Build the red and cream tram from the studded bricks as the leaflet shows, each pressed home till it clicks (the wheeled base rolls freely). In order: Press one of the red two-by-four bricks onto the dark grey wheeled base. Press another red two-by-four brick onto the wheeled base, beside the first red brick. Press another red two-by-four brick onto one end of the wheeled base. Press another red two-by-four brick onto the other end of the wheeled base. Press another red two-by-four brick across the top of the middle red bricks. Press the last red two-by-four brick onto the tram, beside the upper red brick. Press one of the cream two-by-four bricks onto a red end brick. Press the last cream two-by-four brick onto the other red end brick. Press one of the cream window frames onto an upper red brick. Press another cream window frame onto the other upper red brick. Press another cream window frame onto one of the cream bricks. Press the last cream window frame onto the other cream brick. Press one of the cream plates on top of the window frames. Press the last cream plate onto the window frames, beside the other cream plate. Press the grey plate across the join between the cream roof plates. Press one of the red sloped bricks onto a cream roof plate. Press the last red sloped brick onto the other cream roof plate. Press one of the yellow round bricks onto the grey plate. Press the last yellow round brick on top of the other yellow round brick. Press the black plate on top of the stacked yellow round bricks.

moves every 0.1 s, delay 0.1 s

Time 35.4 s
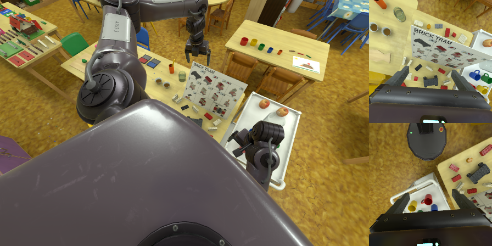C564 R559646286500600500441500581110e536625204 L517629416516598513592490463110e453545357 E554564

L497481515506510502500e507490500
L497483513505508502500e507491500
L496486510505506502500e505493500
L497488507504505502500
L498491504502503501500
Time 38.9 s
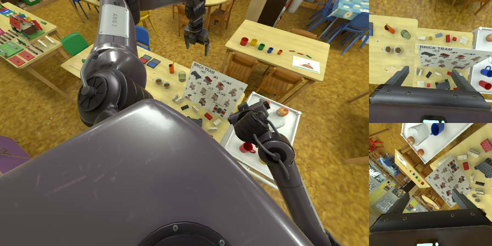C564 R560614324536560571428567480110e579607209 L515619425514597521584500445110e454539357 E554564

R482508494492462472500e532465495
R488518484489463474500e530462492
R496525474486465476500e529458489
R505529465484468477500e525456487
R514531458481471479500e522455487
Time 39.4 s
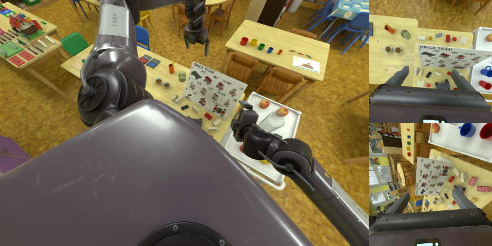C564 R554622317512563576499577436110e598585205 L515619425514597521584500445110e454539357 E554564

R522530451479474482500e517456486
R527527446478477485500e513459483
R530523442478481488500e509461482
R531517440478484491500e506461483
R531512439478487494500e503465483
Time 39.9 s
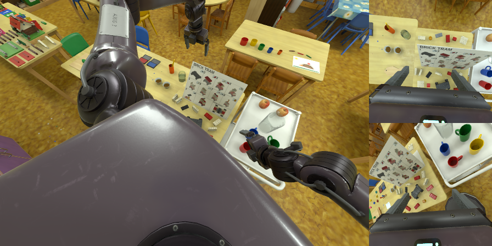C564 R568638288505587549551540424110e606561195 L515619425514597521584500445110e454539357 E554564

R529507441480489496500e502470482
R525503443482492497500e499474483
R521499447483494499500e498477484
R516496453485495501500e497481487
R512495459487497501500e497484490
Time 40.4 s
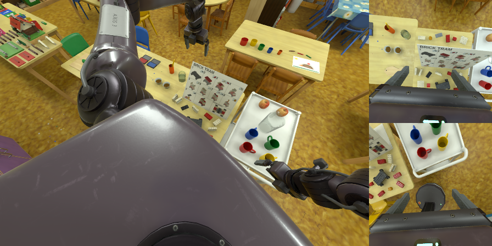C564 R582640258504598517566510425110e606546184 L515619425514597521584500445110e454540357 E554564

R509495465490498501500e496487492
R507495472492499502500e497490492
R504496478494499502500e498494494
R502497485496499501500e499495498
R501499491
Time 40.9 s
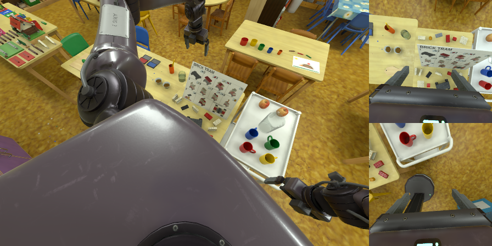C564 R585637242500600500568500427110e604538176 L515619425514597521584500445110e454540357 E554564

R500499496499500500500
hold
hold
R500500499
hold
hold
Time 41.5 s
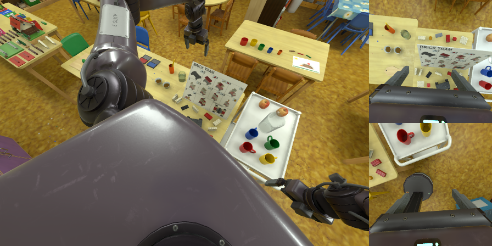C564 R586637241500600499568500427110e604538176 L515619425514597521584500445110e454540357 E554564

R499499497
hold
hold
R500500498
B500502496
B499508487
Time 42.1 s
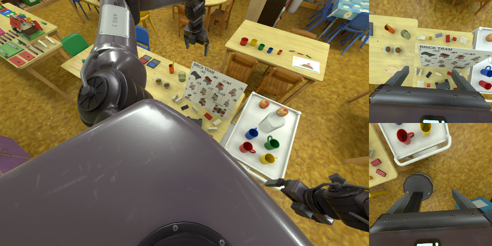C564 R585637240500600499568500427110e604538176 L515619425514597521584500445110e454540357 E554564

B498516475
B497524463
B496531452
B495536443
B495541435
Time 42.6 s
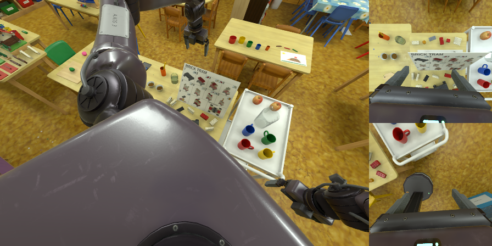C564 R585637241500600500568500427110e603538177 L514619426514597521584500445110e453540358 E554564

B496544430
B496546427
B496546426
B496545427
B496543431
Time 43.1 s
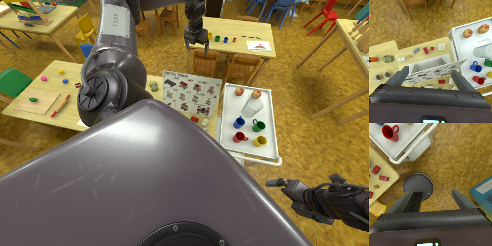C564 R586637241500600499568500427110e604538176 L515619426514597521584500445110e454540357 E554564

B496540436
B496535444
B496529453
B497523463
B498516475
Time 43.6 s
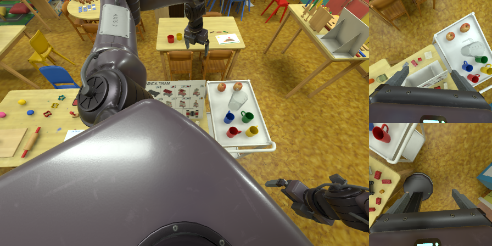C564 R586637240500600499568500427110e604538175 L515619425514597521584500446110e455540357 E554564

B499508488
hold
hold
hold
hold
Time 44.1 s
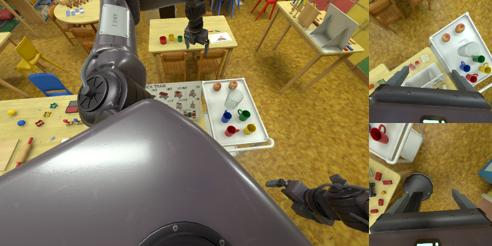C564 R586637240500600500568500427110e604538175 L515619425514597521584500446110e454539357 E554564

hold
hold
hold
hold
hold
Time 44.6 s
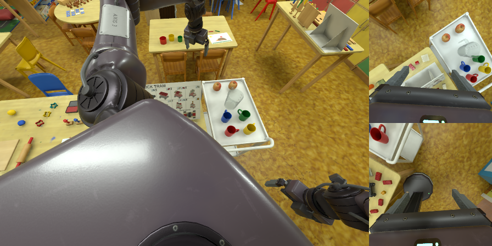C564 R585637240500600499568500427110e604538176 L515619425514597521584500446110e454540357 E554564

L495502498500497500460
L487507500499493500460
L477515502498488500460
L469521503497484501500
L463526504496480501500
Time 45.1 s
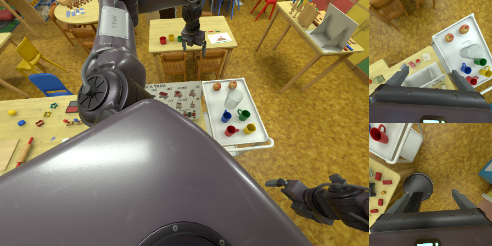C564 R585637241500600500568500427110e604538176 L509623426511597521589499455110e452541357 E554564

L459529504496478500460
L457529504496477501460
L458528504496477501469
L461527503497478501500
L465525503497480501500
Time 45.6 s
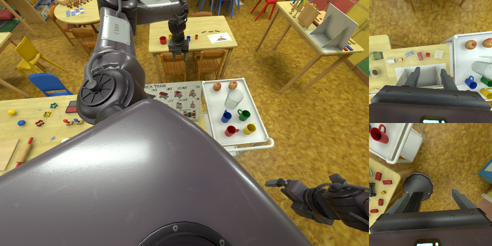C564 R586637240500600499568500427110e604538176 L487639430502599515600498495046e450548357 E554564

L471520502497484500500
L477515501498488500500
L485509500499492501500
L491505499500495501500
L495501498500497500500
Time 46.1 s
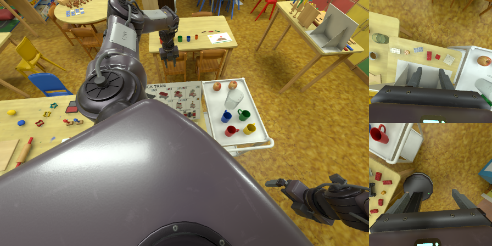C564 R586637240500600499568500427110e604538176 L473650432498599510597500523044e452553358 E554564

L498499498
hold
hold
hold
R500502499 L500501498
R500507499e501507503 L500505498e505506501
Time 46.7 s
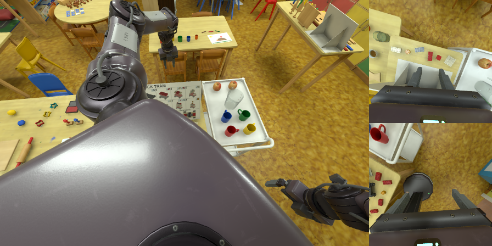C564 R586637240500600499568500427110e604538176 L471651432497599510597500526044e452554358 E554564

R499512498e500513502 L500511498e504512501
R499516498e500517501 L500515498e504518501
R500519498e501520502 L500518498e504522501
R500524498e501522503 L499522498e506524501
R500523499e501522503 L499523498e506523501
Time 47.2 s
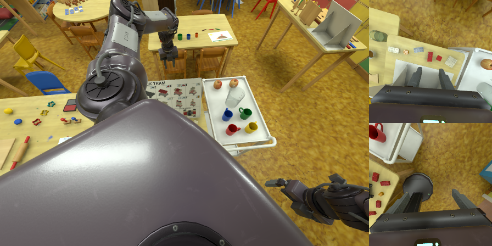C564 R586638240500600499568500427110e604538176 L472651432497599510597500526044e453553358 E554564

R500521499e501521503 L500521498e505522501
R500519498e500519502 L500517498e504520501
R499520498e500520502 L500518497e504521501
R499521498e501521502 L500520497e504523501
R500517499e500519502 L499517498e504520501
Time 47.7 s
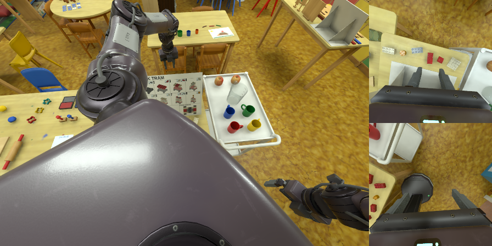C564 R586639240500600499568500427110e604539176 L472653432497599510597500526044e453554358 E554564

R500519499e500520502 L499518499e505521501
R500522499e501522502 L500520498e504523501
R500520499e501521502 L500519498e504522501
R500518498e500518502 L500517498e504520501
R499519498e500519502 L500517498e504521501
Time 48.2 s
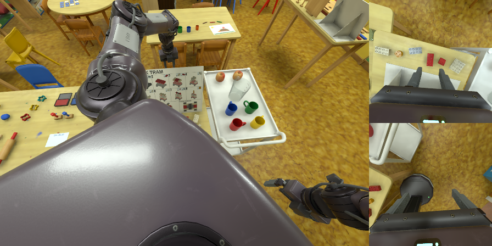C564 R586639241500600499568500427110e604539176 L472653432497599510597500526044e453554358 E554564

R499520499e500521502 L500518498e503522500
R500521499e501522502 L499520498e504523501
R500519498e500520502 L499518498e504521501
R500518498e500519502 L500518498e504520501
R500519499e500520502 L500518498e504521501
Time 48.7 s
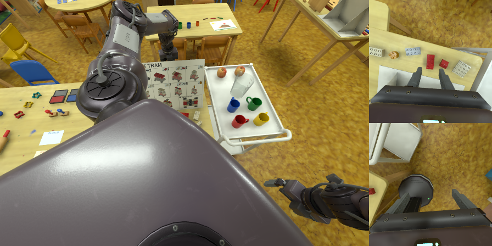C564 R586639240500600499568500427110e604539176 L471653432497599510597500526044e453554358 E554564

R500520499e500521502 L500518498e504522501
R500520499e500521502 L500519498e504523501
R499519499e500520502 L500518498e504522501
R499516498e500518501 L499515498e502519500
R500511498e499514500 L499510498e502515500
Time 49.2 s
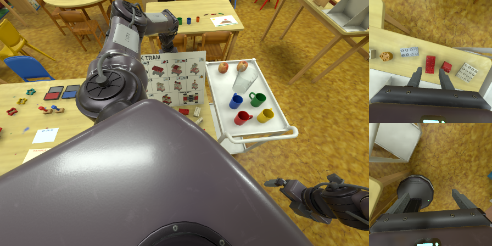C564 R586639241500600499568500427110e604540176 L472652432497599510597500526044e453555358 E554564

R500505499e500508501 L499504498e502509502
L500500499
hold
hold
hold
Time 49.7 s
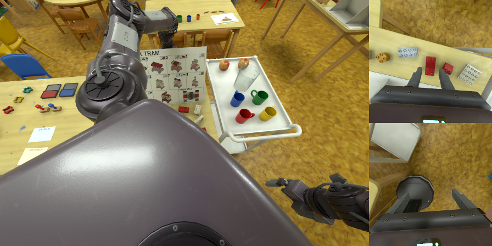C564 R586637241500600500568500427110e604538176 L472651432497599510597500526044e453553358 E554564

hold
L500507497
L500516496
L500523497
L500526498500501500500
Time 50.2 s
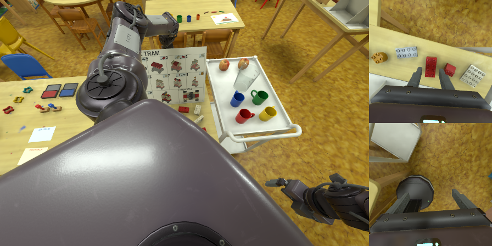C564 R586637241500600499568500427110e604538176 L472656432497599510597500526044e454555358 E554564

L500521499
L500513499
L500504498
hold
hold
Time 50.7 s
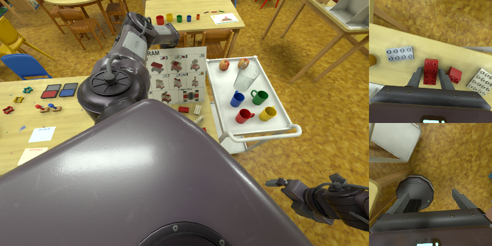C564 R586637241500600499568500427110e604538176 L472665431497599510597500525044e458561358 E554564

hold
L500499498500500500460
L500499498500500500460
L499499498500500500460
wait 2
L500499499501500500465
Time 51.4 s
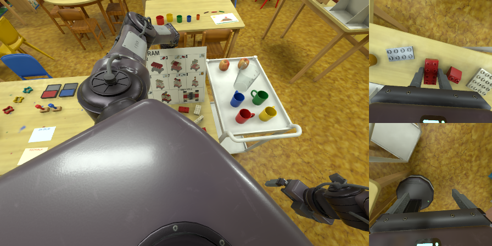C564 R586637241500600499568500427110e604538176 L472665431497599510597500525031e458561358 E554564

hold
hold
L500498498
L500495499
L500489500
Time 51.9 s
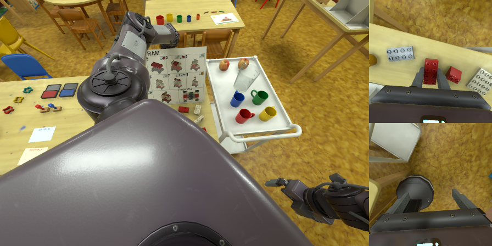C564 R586637241500600499568500427110e604538176 L472665431497599510597500525031e458561358 E554564

L499482503
L500478507
R500500498 L501479508
L501483507
L500488505
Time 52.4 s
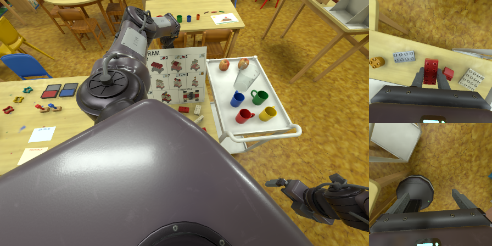C564 R586637241500600499568500427110e604538176 L472655435497599511597500525031e459558359 E554564

L500492503
L499495500
hold
L500498498
hold
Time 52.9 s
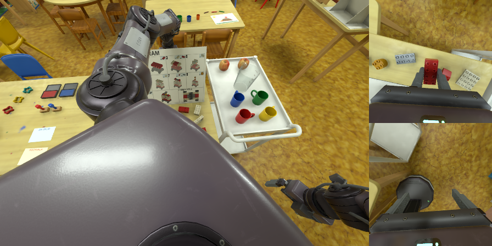C564 R586637240500600499568500427110e604538176 L472653437497599510597500525031e462558359 E554564

hold
B500500505
B500500513
B500500523
B500500532
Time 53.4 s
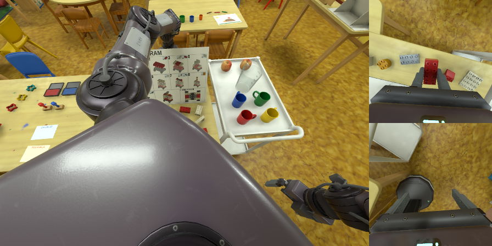C564 R586637241500600500568500427110e603538175 L472653437497599511597500525031e463558359 E554564

B499500540
B499500547
B500500554
B500500561
B499500567
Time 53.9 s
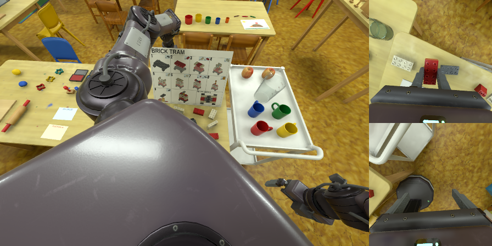C564 R586637241500600500568500427110e603538173 L472653437497599511597500525031e465558359 E554564

B499499571
B499499574
B499500577
B500500579
B500500579
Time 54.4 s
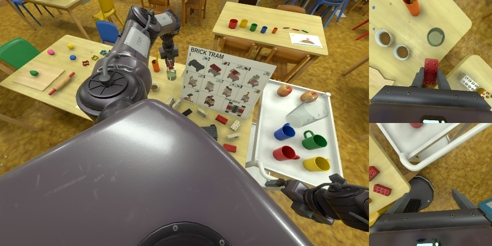C564 R586637240500600499568500427110e602538172 L472653437497599511597500525031e466558360 E554564

B499500578
B499500577
B499500574
B500500569
B500500564
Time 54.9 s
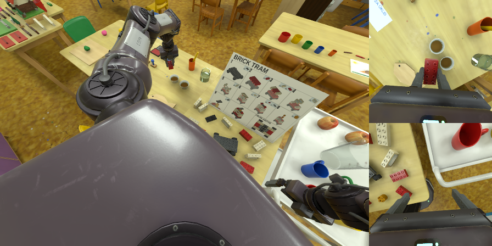C564 R586637240500600499568500427110e603538173 L472653437497599510597500525031e466558359 E554564

B499500559
B499500552
B500499545
B500499537
B500500528
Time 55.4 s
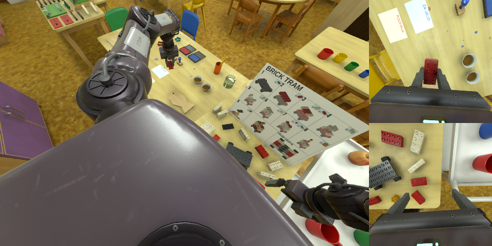C564 R586637240500600499568500427110e604538174 L472653437497599510597500525031e464558359 E554564

B500500519
B500500510
hold
hold
E498500
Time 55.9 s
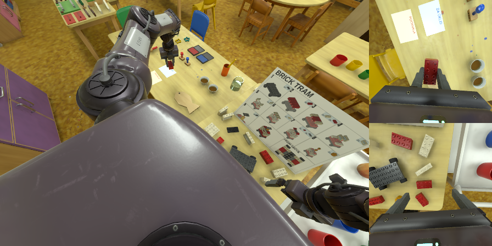C564 R586637240500600499568500427110e604538176 L472653437497599511597500525031e462558359 E554564

E483496
E455488
E421480
E391472
E372468
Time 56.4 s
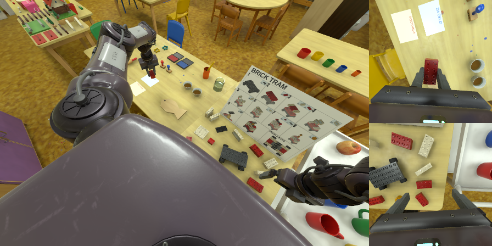C560 R581638265500600499586500449110e617539208 L416654421494599509586500551031e429559343 E537560

E367467
E377469
E401475
E436484
hold
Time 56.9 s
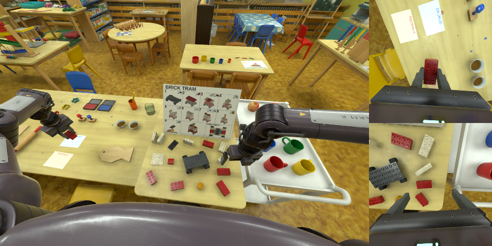C551 R548641307500600499600500508110e610541281 L324656339490599504540500591031e379561283 E502551

hold
hold
hold
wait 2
R504504501500500500466 L509498498500501500500
R508509504 L518498497500502500500
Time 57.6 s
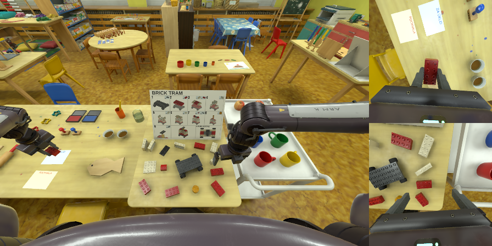C551 R545641309500600499599500513110e608542286 L319656332490599504536500593031e377561278 E499550

R512514506501501500500 L529498496500504500500
R513517506 L540497495500505500500
R509514504500501501500 L548497494500506500500
R505509502 L551497494500507499500
R502505500 L553498494500507499500
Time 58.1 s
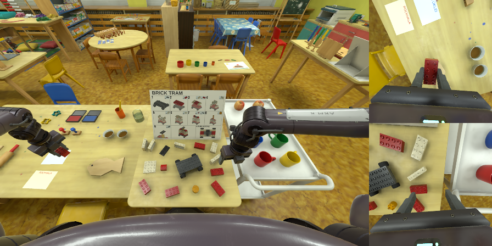C550 R550648312500600500599500512076e610545285 L336656330490599505543500590031e369555264 E499550

L553498494500507499500
L553498494500507500500
L553498494500507500500
L553498494500507499500
L553498494500507499500e501497507
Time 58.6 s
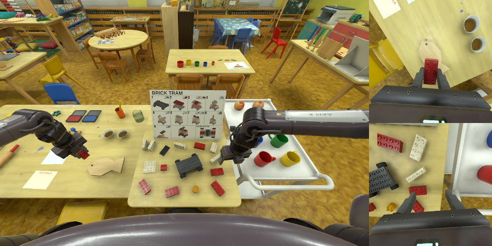C550 R550650313500600500599500511076e610546285 L365655327490599506555500583031e367555255 E499550

L552497495500507500500
L552497495500507500500
L552499494499507500500
L552498494500507500500
L552498494500507499500e508497525
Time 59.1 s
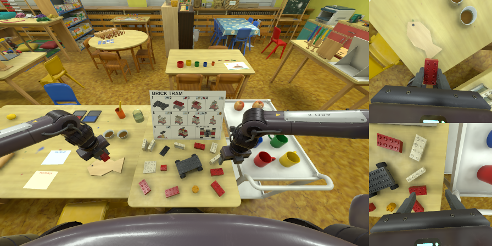C550 R550650313500600500599500511076e610546286 L394655324491599507566500575031e368555260 E499550

L552498494500507499500
L552497495500506500500
L552498494500506500500
L552498494500507500500e522500536
L552498494500507500500e526498538
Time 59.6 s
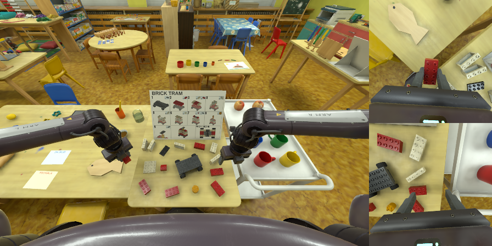C550 R550650312500600500599500511076e609546285 L426654321493599508576500565031e377554279 E499550

L552497495500507500500
L552498495500507499500
L551498494500507499500
L551498494500507500500e541499534
L552498495500507500500e548491533
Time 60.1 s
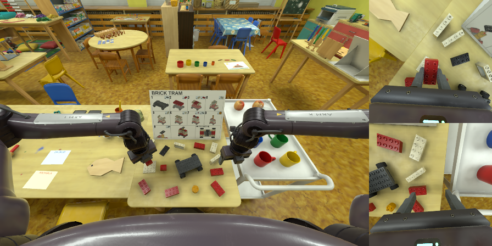C551 R550650312500600500599500511076e609546285 L452653318494599509583500555031e391555294 E499550

L551498495500507500500e548493528
L551498494500507500500e548500523
L551498494500507499500e551497519
L548499494500507499500e549491514
L543500495500506500500
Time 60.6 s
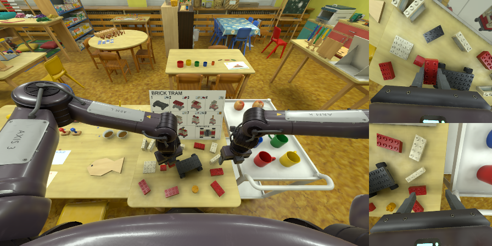C551 R550650312500600500599500511076e609546285 L481652315495599510590500543031e418552309 E499550

L534505496500504500500
L524510497500503499500
L512512498500502499500
L503510499
L500505499
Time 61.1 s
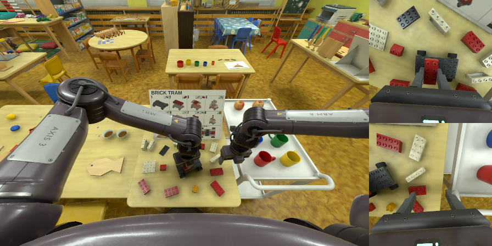C551 R550649312500600500599500511076e609546285 L497655313496599510593500536031e435553312 E499550

L499501499
hold
hold
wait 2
R498499500 L497500499
R497498500 L497500500
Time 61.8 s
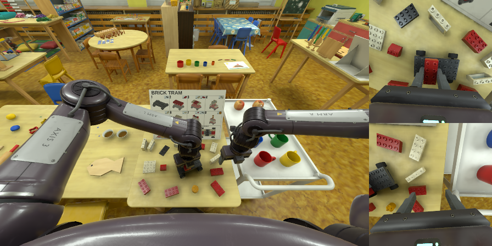C551 R550649312500600500599500511076e609546285 L498657313496599510593500536031e435554312 E499550

hold
hold
L499499499
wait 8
L500500499
L501501499
L501503499
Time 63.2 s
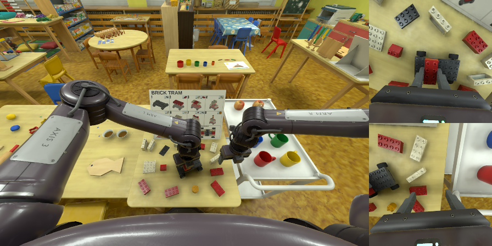C551 R549649313500600500599500511076e609545286 L497657314496599510593500536031e435554312 E499550

L500503499
L499502499
L499501499
L499502499
L500503499
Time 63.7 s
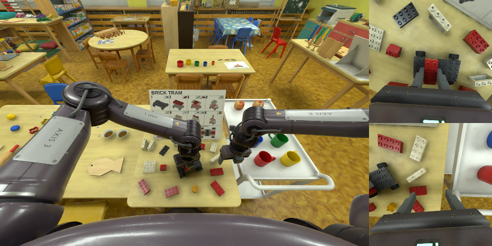C551 R549649313500600500599500511076e609545286 L498659314496599510593500536031e435555312 E499550

L500505499
L499508499
L498510499
R499500500 L498512498
L497511498
